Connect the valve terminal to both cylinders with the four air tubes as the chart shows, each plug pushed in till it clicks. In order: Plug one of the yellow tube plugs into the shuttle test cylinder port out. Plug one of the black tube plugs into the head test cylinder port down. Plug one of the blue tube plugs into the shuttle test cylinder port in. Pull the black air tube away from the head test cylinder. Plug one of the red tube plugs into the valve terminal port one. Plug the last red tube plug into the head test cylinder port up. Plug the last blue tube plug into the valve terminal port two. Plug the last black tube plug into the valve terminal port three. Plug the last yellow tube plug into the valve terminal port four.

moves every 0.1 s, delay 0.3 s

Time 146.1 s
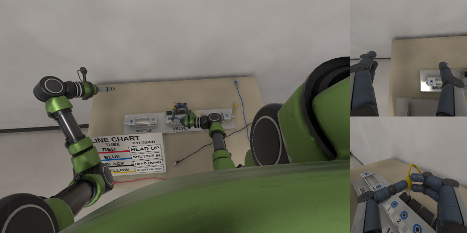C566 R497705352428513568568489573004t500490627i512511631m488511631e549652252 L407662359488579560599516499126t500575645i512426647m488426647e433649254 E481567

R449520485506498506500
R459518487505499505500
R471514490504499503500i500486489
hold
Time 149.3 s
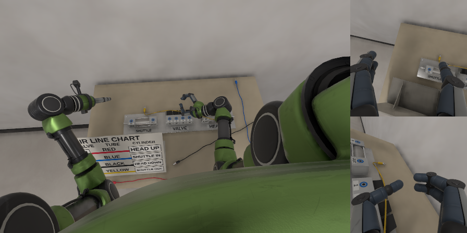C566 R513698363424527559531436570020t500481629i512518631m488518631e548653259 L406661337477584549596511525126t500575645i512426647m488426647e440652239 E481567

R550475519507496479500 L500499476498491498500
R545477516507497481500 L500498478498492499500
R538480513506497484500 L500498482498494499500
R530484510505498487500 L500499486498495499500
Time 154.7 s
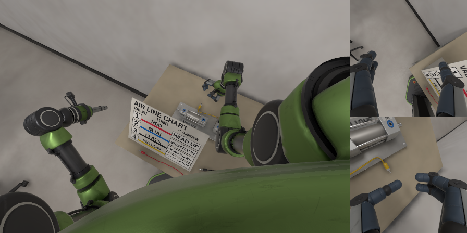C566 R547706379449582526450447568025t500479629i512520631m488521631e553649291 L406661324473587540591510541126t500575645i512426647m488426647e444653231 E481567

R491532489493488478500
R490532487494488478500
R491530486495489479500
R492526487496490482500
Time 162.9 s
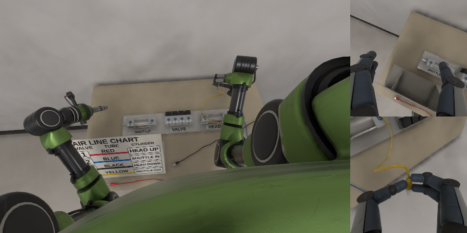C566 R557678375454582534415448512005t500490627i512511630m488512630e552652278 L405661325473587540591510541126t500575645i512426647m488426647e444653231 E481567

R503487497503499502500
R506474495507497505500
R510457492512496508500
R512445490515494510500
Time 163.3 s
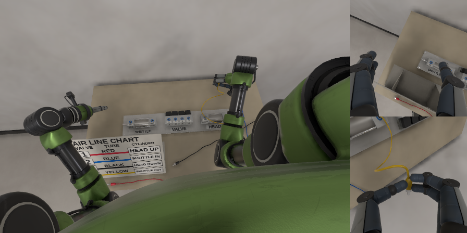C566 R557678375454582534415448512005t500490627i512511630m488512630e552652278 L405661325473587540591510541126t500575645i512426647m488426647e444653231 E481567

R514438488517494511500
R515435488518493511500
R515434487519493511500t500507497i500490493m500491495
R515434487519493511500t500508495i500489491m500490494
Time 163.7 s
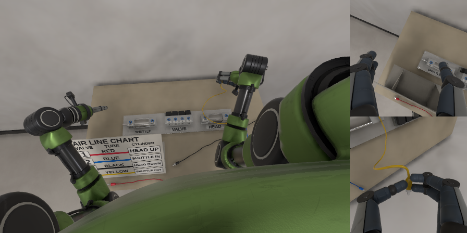C566 R559668373448575540419442504005t500490627i512511630m488512630e553652276 L406661324473587540591510541126t500575645i512426647m488426647e444653231 E481567

R514434486519493511500t500510494i500488490m500489493
R514434486519493511500i500488491
R514434486519493511500t500509495
R514435485519492511500t500509496
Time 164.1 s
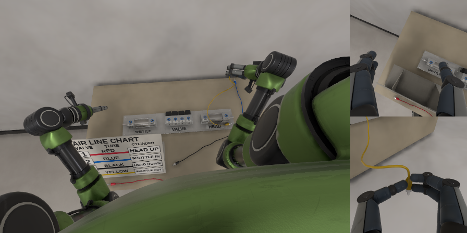C566 R564645370435557550428433483004t500490627i512511630m488511630e556652277 L405661325473587540591510541126t500575645i512426647m488426647e444653231 E481567

R515435485519492510500
R515435484519493510500
R514435484518493510500
R514435483518493510500
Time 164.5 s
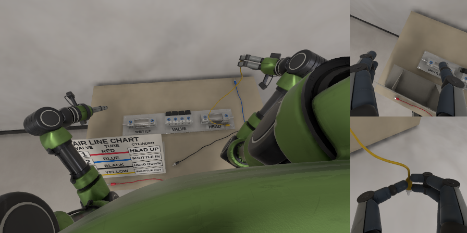C566 R568626366427541554436430466004t500490626i512511630m488512630e560651280 L405661325473587540591510541126t500575645i512426647m488426647e444653231 E481567

R514435483517492510500
R514435482517492510500
R513435482517492510500
R512436482517493510500
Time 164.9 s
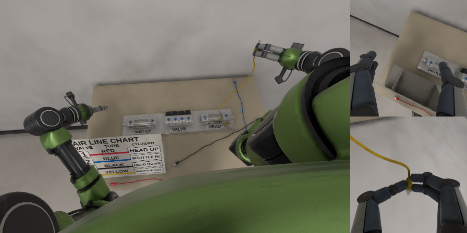C566 R572603361418520554448433446004t500490627i512511630m488512630e572648286 L405661325473587540591510541126t500575645i512426647m488426647e444653231 E481567

R511440484516493509500
R509445486514494509500
R506454489512494507500
R504464492509495506500t500507497m500490494
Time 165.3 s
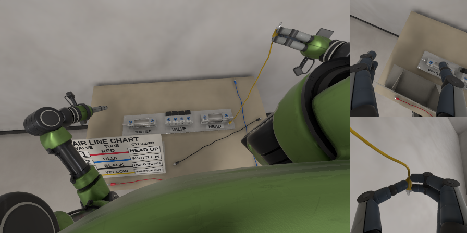C566 R576585357414504550458439433004t500490627i512511630m488512630e580645289 L405661325473587540591510541126t500575645i512426647m488426647e444653231 E481567

R502477495506497504500t500504499i500491493m500492495
hold
hold
hold
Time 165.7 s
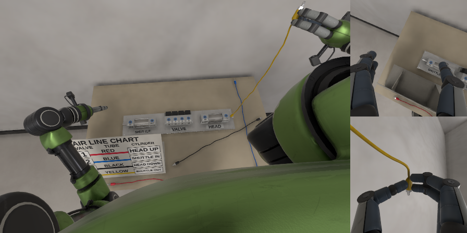C566 R578569353411490544468446422004t500490627i512511630m488512630e588640291 L405661325473587540591510541126t500575645i512426647m488426647e444653231 E481567

hold
hold
hold
R499499498
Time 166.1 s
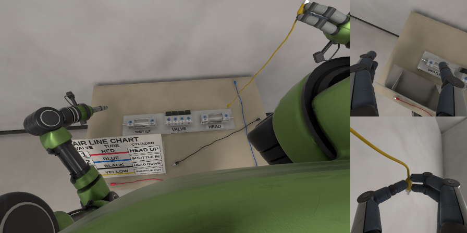C566 R579566353410487543470447421004t500490627i512511630m488511630e589640292 L405661325473587540591510541126t500575645i512426647m488426647e444653231 E481567

R498499497
hold
hold
R499499498
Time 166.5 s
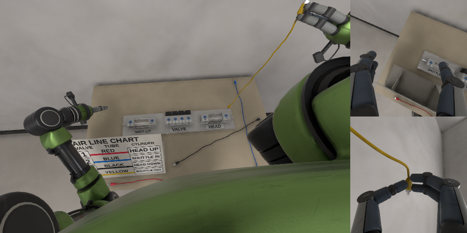C566 R579566353410487543470447421004t500490627i512511630m488511630e589640292 L405661325472587540591510541126t500575645i512426647m488426647e444653231 E481567

hold
hold
hold
hold
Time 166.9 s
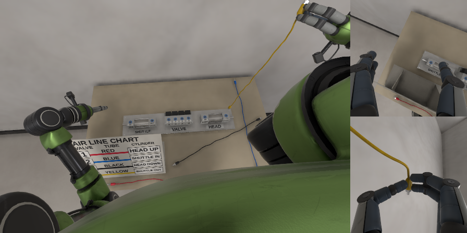C566 R579566353410487543470447421004t500490627i512511630m488511630e589640292 L405661325473587540591510541126t500575645i512426647m488426647e444653231 E481567

hold
hold
hold
hold
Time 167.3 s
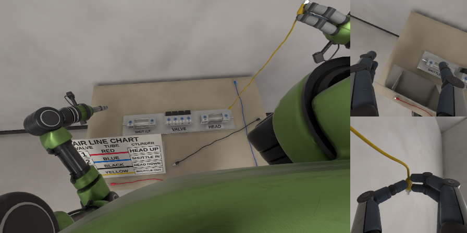C566 R579566353410487543470447421004t500490627i512511630m488511630e589640292 L405661325473587540591510541126t500575645i512426647m488426647e444653231 E481567

hold
hold
hold
hold
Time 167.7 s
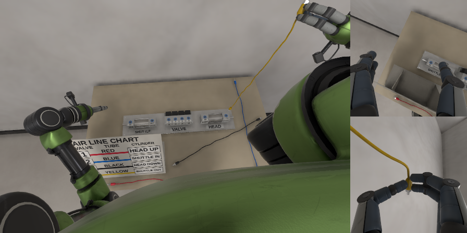C566 R579566353410487543470447421004t500490627i512511630m488511630e589640292 L405661325472587540591510541126t500575645i512426647m488426647e444653231 E481567

hold
hold
hold
hold
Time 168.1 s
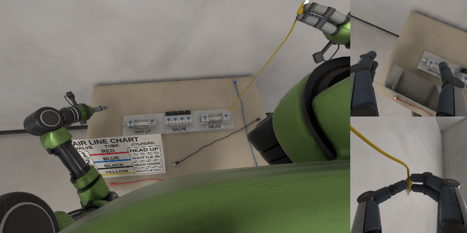C566 R579566353410487543470447421004t500490627i512511630m488511630e589640292 L405661325472587540591510541126t500575645i512426647m488426647e444653231 E481567

hold
hold
hold
hold
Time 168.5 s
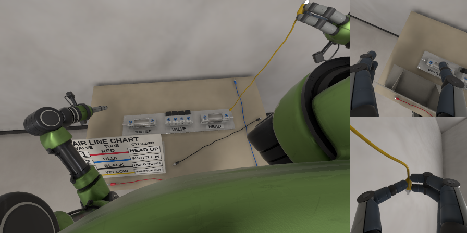C566 R579566353410487543470447421004t500490627i512511630m488511630e589640292 L405661325472587540591510541126t500575645i512426647m488426647e444653231 E481567

hold
hold
hold
hold
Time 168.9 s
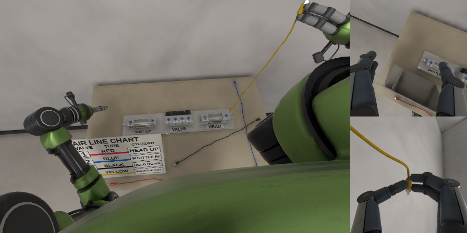C566 R579566353410487543470447421004t500490627i512511630m488511630e589640292 L405661325472587540591510541126t500575645i512426647m488426647e444653231 E481567

hold
hold
R501499509
R503499520t500503500i500492494m500494496
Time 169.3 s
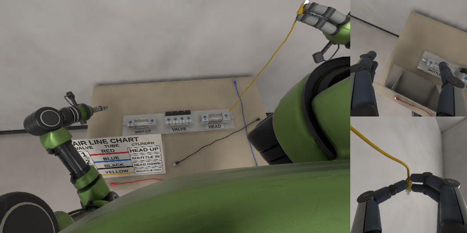C566 R579566353410487543470447421004t500490627i512511630m488511630e589640292 L405661325472587540591510541126t500575645i512426647m488426647e444653231 E481567

R504499529t500501501i500493495m500495497
R505499533t500500501i500494495m500496497
R505499534i500495496m500497498
R505499534t500502499i500496497m500498499
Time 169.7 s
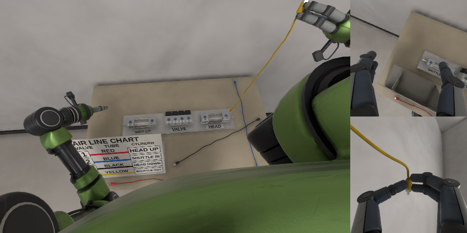C566 R579566355410487543470447421005t500490628i512511630m488511630e589639293 L405661325473587540591510541126t500575645i512426647m488426647e444653231 E481567

R505499533t500504498i500500502m500499500
R505499533t500504498m500499501
R498499491500500500500i500500502m500498500
Rt500502499i500499501m500498500
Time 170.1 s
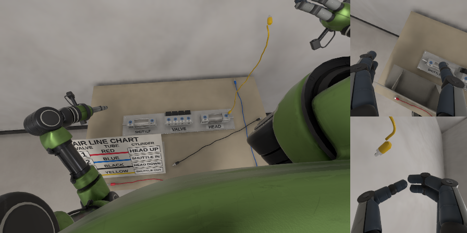C566 R581566366410487542470447421002t500489629i512507626m488509628e590637298 L405661325472587540591510541126t500575645i512426647m488426647e444653231 E481567

Ri500498500m500498500
R497498488t500502500m500498500
Ri500498500
Rt500502500i500498500m500498500
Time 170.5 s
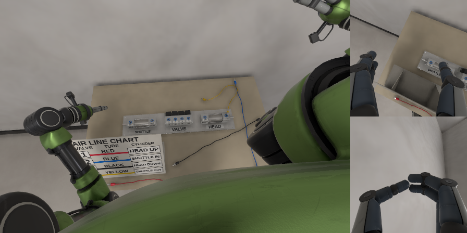C566 R582567369410487542470447421000t500493627i512507629m488507629e590636300 L405661324472587540591510541126t500575645i512426647m488426647e444653230 E481567

hold
Rt500502500i500498500m500498500
hold
Ri500498499m500498499
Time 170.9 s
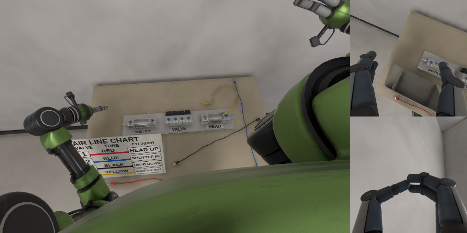C566 R581566367410487542470447421000t500495627i512505629m488505629e590636299 L405661325473587540591510541126t500575645i512426647m488426647e444653231 E481567

Rt500502499i500498499m500498499
hold
Ri500498499m500498499
Rt500502499
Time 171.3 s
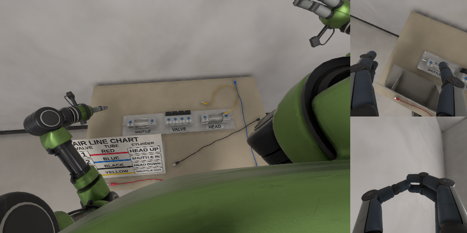C566 R581566367410487542470447421000t500495627i512505629m488505629e590636299 L405661324472587540591510541126t500575645i512426647m488426647e444653231 E481567

hold
hold
hold
hold
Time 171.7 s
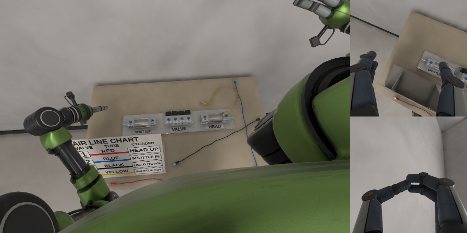C566 R581566367410487542470447421000t500495627i512504629m488505629e590636299 L405661325472587540591510541126t500575645i512426647m488426647e444653231 E481567

hold
hold
hold
hold
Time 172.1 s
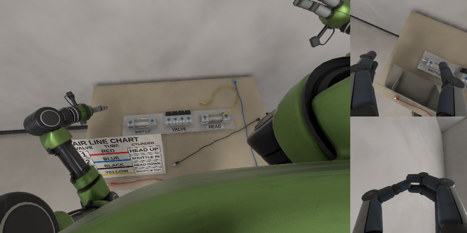C566 R581566367410487542470447421000t500496627i512504629m488505629e590636299 L405661325472587540591510541126t500575645i512426647m488426647e444653231 E481567

hold
hold
hold
hold
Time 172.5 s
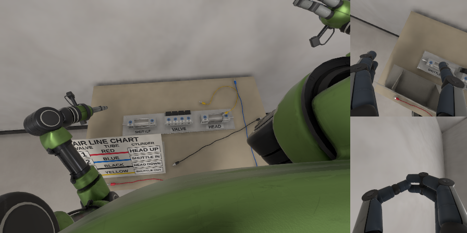C566 R581566367410487542470447421000t500496627i512504629m488505629e590636299 L405661325472587540591510541126t500575645i512426647m488426647e444653231 E481567

R499511498497502499500
R498525498492505498500t500498500i500501500m500501500
R498543497487508496500t500493502i500506501m500506501
R497555497483511495500
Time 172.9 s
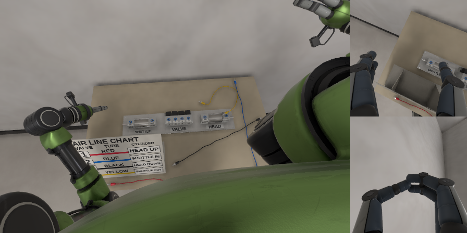C566 R581566367410487542470447421000t500496627i512504629m488505629e590636299 L405661325472587540591510541126t500575645i512426647m488426647e444653231 E481567

R497563496481512494500t500492502i500507501m500507501
R496566496480513494500t500495501
R497566496480513494500t500495500i500505500m500505500
R497566496479513494500i500504500m500504500
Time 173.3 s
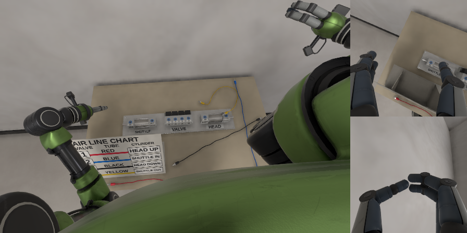C566 R581577367413495549463440429001t500491629i512508630m488509630e585640295 L405661325472587540591510541126t500575645i512426647m488426647e444653231 E481567

R497566496479513494500t500496500i500504500m500504500
R497565495479513494500t500496500i500504500m500504500
R497565495479513494500i500504500m500504500
R497564494479513494500t500496500i500504500m500504500
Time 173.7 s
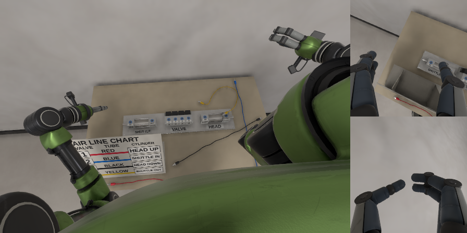C566 R581599367421511561451429450013t500484629i512514630m488514630e575646288 L405661325472587540591510541126t500575645i512426647m488426647e444653231 E481567

R497564494479513494500m500503500
R497563493479513494500i500502500
R497562493479513494500
R498562493479512494500
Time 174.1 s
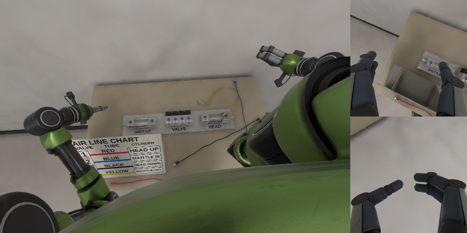C566 R580620366431530566441424474021t500480629i512519630m488519630e565650281 L405661325472587540591510541126t500575645i512426647m488426647e444653231 E481567

R498562493479512494500
R498563492479512494500
R498562492479513493500
R498563491478513493500
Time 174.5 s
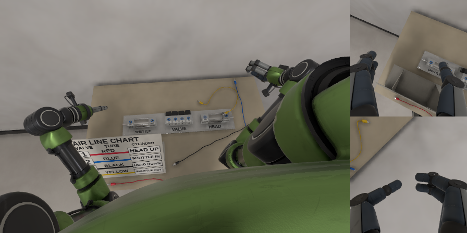C566 R580643365444551565434425503025t500478630i512521630m488520631e556652274 L405661325473587540591510541126t500575645i512426647m488426647e444653231 E481567

R498562491479512493500
R497562491479512493500
R497562491479512493500
R497562491479512493500
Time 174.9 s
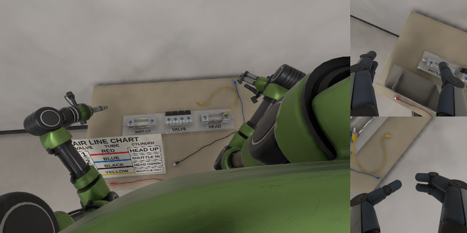C566 R580661363455567559432432526025t500478630i512521630m488520631e552653270 L405661325473587540591510541126t500575645i512426647m488426647e444653231 E481567

R498562490479512493500
R498561490479513492500
R498560491480513492500
R497558491480512492500
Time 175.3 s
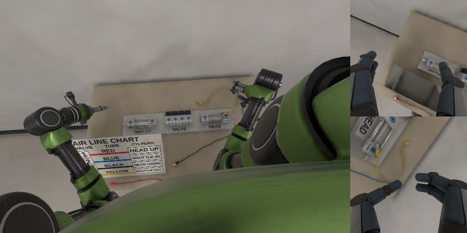C566 R579681360468582547432445549025t500478630i512521630m488520631e550653268 L405661325473587540591510541126t500575645i512426647m488426647e444653231 E481567

R497553492481511493500
R498546493483510493500
R499537495486508494500
R499527496490506495500
